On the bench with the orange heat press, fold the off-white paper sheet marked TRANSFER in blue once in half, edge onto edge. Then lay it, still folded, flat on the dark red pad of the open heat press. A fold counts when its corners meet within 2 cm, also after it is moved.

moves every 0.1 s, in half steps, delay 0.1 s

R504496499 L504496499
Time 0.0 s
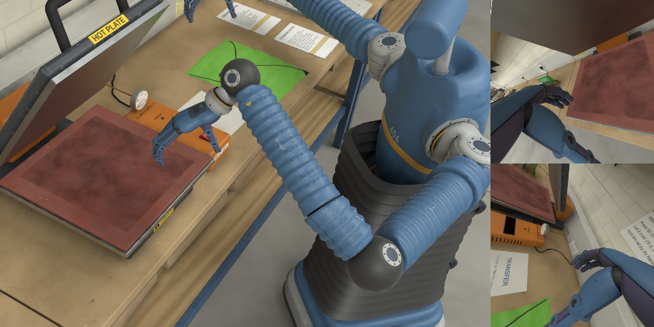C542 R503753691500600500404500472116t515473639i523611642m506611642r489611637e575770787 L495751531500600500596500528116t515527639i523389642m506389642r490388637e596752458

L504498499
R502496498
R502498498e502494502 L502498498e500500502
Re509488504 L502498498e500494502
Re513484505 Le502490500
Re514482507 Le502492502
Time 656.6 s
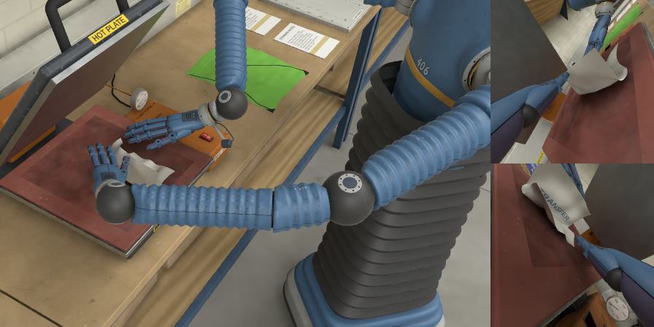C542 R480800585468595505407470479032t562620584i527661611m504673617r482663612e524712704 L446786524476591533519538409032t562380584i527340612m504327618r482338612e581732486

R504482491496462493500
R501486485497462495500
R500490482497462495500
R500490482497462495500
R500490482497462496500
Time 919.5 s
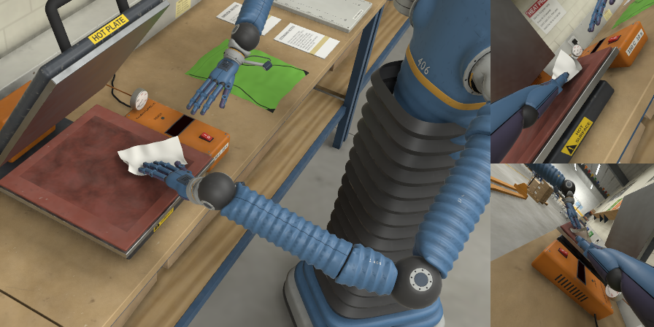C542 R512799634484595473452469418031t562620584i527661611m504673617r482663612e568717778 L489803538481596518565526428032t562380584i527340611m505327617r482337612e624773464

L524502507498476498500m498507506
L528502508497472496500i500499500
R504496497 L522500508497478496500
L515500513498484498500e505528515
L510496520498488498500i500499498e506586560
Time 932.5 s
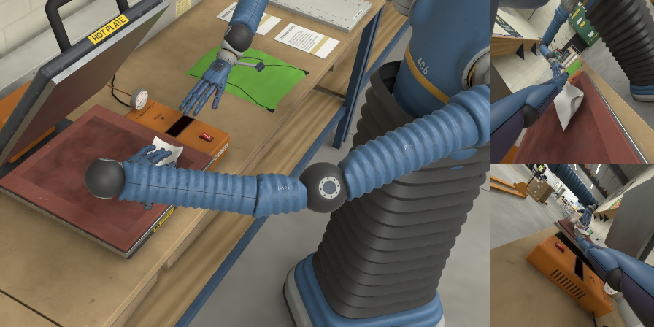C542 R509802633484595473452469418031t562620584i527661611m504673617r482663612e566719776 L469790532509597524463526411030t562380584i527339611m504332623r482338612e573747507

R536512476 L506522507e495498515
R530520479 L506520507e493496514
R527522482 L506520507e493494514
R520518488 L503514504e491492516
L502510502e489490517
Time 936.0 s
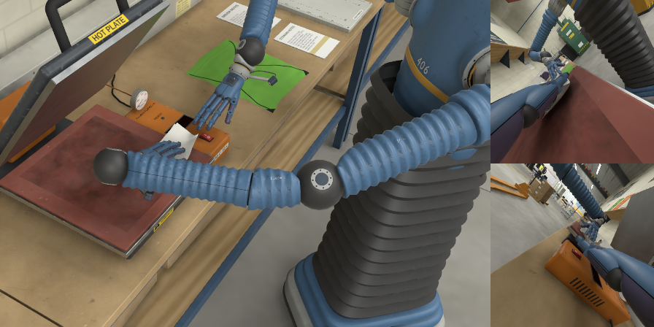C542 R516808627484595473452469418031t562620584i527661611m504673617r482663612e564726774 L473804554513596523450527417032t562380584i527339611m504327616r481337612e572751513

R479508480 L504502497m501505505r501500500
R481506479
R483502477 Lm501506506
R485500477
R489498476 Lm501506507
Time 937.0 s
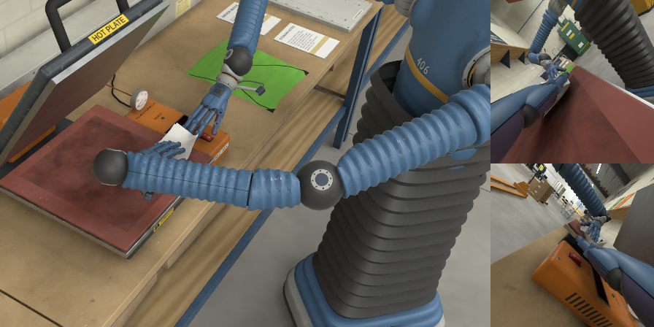C542 R507809616484595473452469418031t562620584i527661611m504673617r482663612e554729763 L473804554513596524450527417032t562380584i527339611m504327616r482337612e572751513

R499484496
R502482498
R504482499 Li500501501m502507508
R504484499 Lm502508508
R502484498
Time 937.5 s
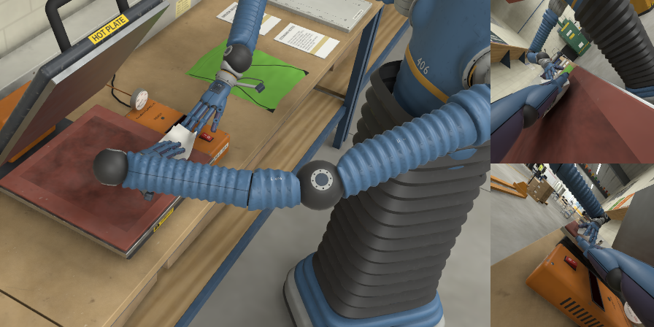C542 R507806616484595473452469418031t562620584i527660611m504672617r482663612e554727763 L473804554513596524451527418032t562380584i527340611m504327617r482337612e572751513

R501484496e492486493
R501482496i499501499 Lr499500500
R501482494 Lm501508509
R501484494
R498486492 Li500499499
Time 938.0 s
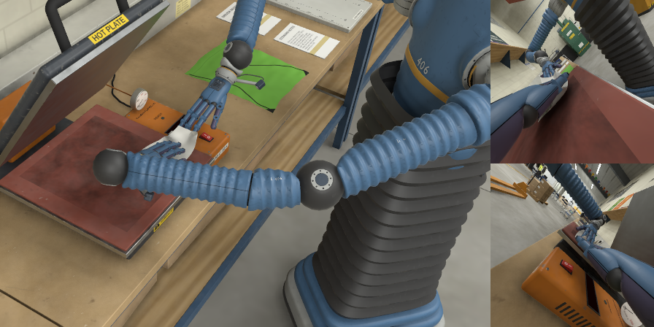C542 R507802615484595473452469418031t562620584i527661611m504672618r482663612e553724763 L473804554513596524450527418031t562380584i527340612m505327617r482337612e572751513

R498486492 Lr498500500
R500486490 Lm501509509
R500488490 Lr499500500
R498488488i501500500
R498488488m501500500 Lr501500500
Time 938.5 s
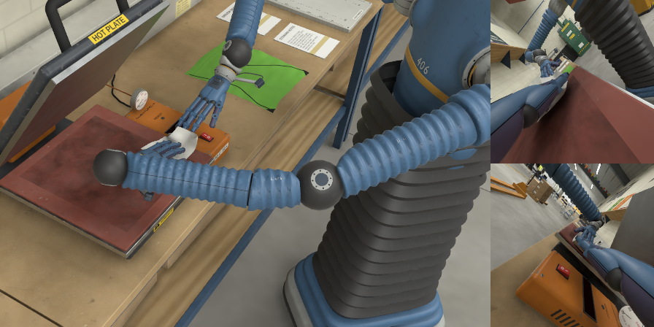C542 R506800613484595473451469418031t562620584i527661611m503672618r482663612e552723761 L473804554513596524450528418032t562380584i527339611m505328617r481337612e572751513

R497490486
R497490486 L502502500m500509510
R498492490
Rm502501499 Lm499509510
Ri499500499m502502498
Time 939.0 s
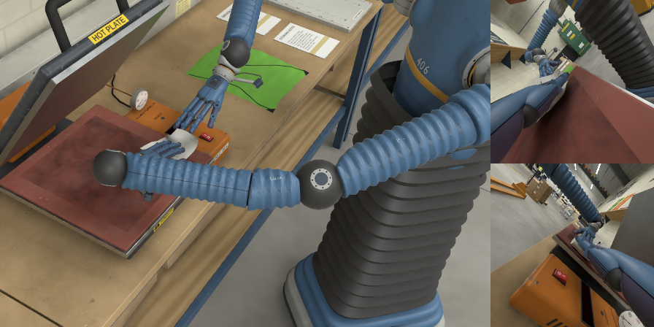C542 R504799610484595473451469418030t562620584i528661611m504671619r482663612e550722759 L473804554513596524450528418032t562380584i527339611m505327617r482337612e572751513

hold
hold
hold
R505500503 Lm498509510
R508502509
R509504512 Lm498510510
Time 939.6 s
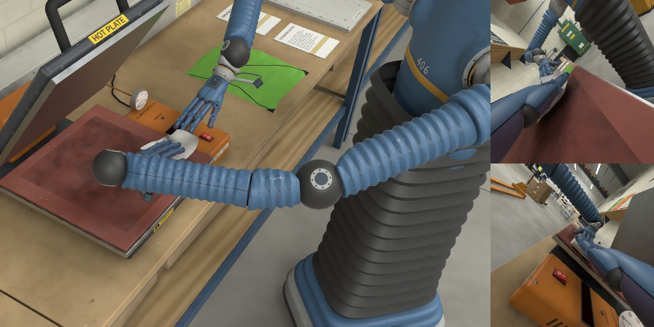C542 R504799611484595473451469418031t562620584i527660611m504672618r482663612e550722760 L473804554513596525450528418032t562380584i527339611m505327617r482337612e572751513

R509504512i500501500m501501499
R508506511 Lm498510509
R508508509m499499501
R508510507i500499501
R506512507
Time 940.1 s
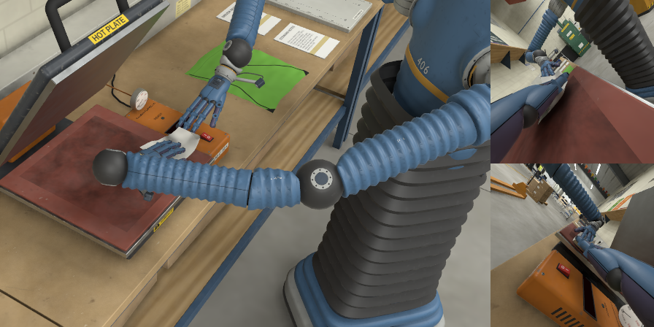C542 R506801614484595473452469418032t562620584i527661611m505673617r482663612e553724763 L473804554513596524450528418032t562380584i527339611m504328617r482337612e572751513

R505512505
R505512503
R504512501
R502514502
R502514502 Lm499509510
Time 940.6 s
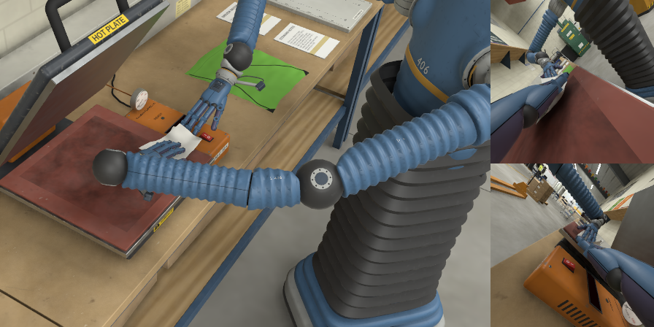C542 R507806616484595473452469418031t562620584i527660612m504672618r482663612e554726763 L473804554513596524450528418032t562380584i527339611m504328617r482337612e572751513

R505512505
R513508516
R520504528
R524500536
R522496536
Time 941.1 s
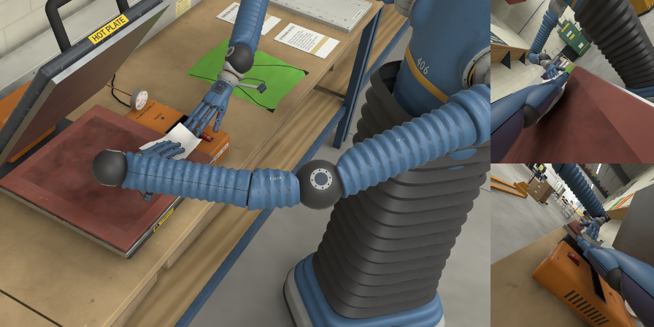C542 R510809620484595473452469418031t562620584i527660611m504672618r482663612e559727768 L473804554513596524450528418032t562380584i527339611m504328617r482337612e572751513

R510486537
R498476537
R488466539
R482464539e514458518
R469468535e506456511 Le495492505
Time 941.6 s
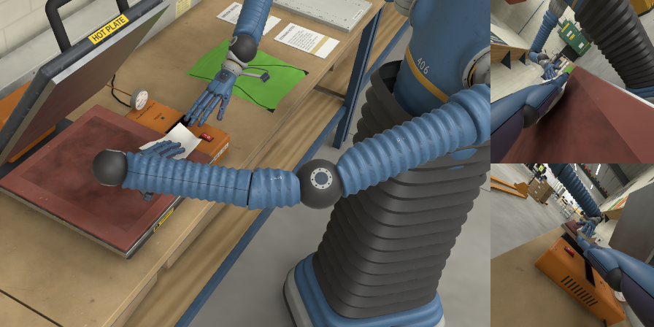C542 R510804631484595473452469418031t562620584i527660611m504672618r482663612e565720775 L473804554513596524450528418032t562380584i527339611m504328618r482337612e572751513

R459476531e501462504
R455480528e495464497
R456486524
R472490514
hold
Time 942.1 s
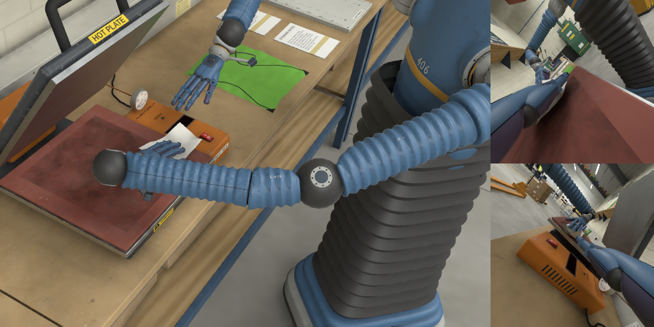C542 R498799639484595473452469418031t562620584i527660611m504672618r482663612e565711776 L473804554513596524450528418032t562380584i527339611m504328617r482337612e572750513

hold
hold
hold
L503500493494498501500
L501500485494496501500
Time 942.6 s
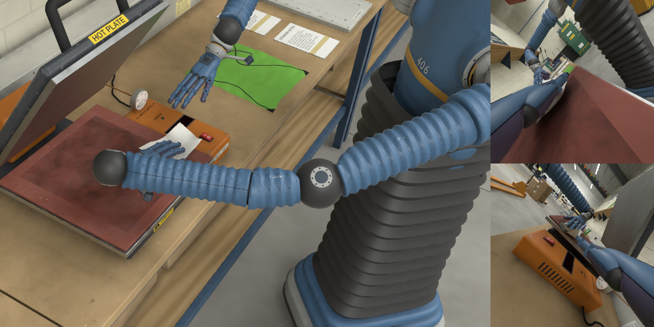C542 R498799639484595473452469418031t562620584i527660611m504672618r482663612e565711776 L473804553514596524451528418032t562380584i527339611m504328618r482337612e572750513

L497500478495494503500
L496500472496492503500
L498500470496492503500m500510510
L498500470496492503500m501509509
L496502472496492501500
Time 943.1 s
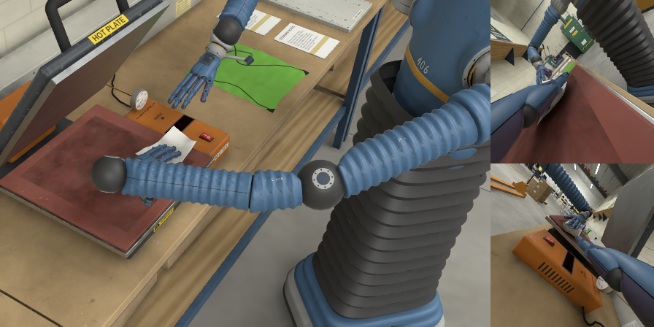C542 R498799639484595473452469418031t562620584i527660611m504672618r482663612e565711776 L472803547512596525455528415031t562380584i527339611m503329618r482337612e572749510

L496502472496492501500
L496502472495494503500
R502496500 L496502470495494503500
L496502472496494501500
L497500474496494501500
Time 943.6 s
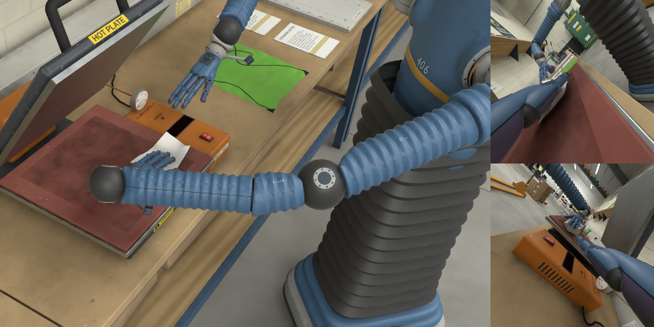C542 R498799639484595473452469418031t562620584i527660611m504672618r482663612e565711776 L470803541510596525460527413031t562380584i527339611m504328618r482337612e572748509

L498496482
L502492489m501508508
L503492495496498503500
L504490497
L506490499m500504505
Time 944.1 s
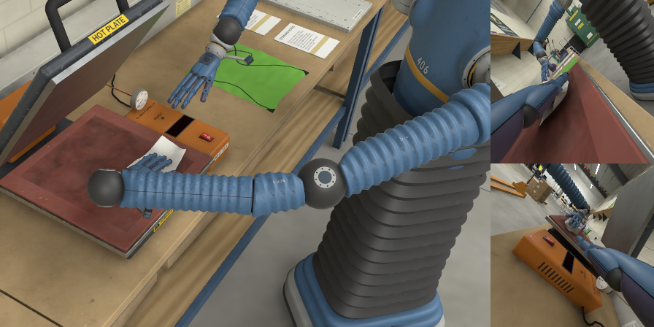C542 R498799639484595473452469418031t562620584i527660611m504672618r482663612e565711776 L469802538509596525462527411030t562380584i527339611m505331621r482337612e572746509

L504488499m499503503
L504488497m499501501
L504488497498500500500m500500499
L505488497m500496495
L506486499m500495494
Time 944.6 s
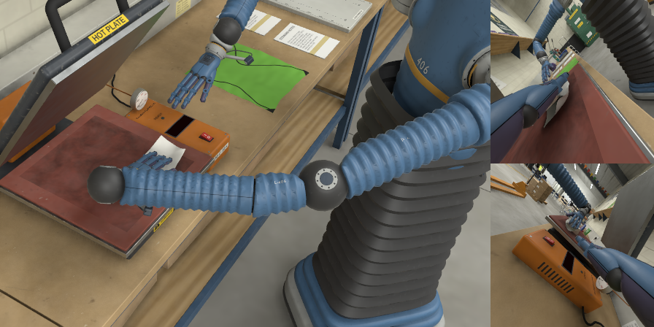C542 R498799639484595473452469418031t562620584i527660611m504672618r482663612e565711776 L469800537509597524462526411029t562380584i527339611m504333622r482337612e573746507

L504486499m500495495
L504486499
L504486497
L503484495
L502480491500498500500
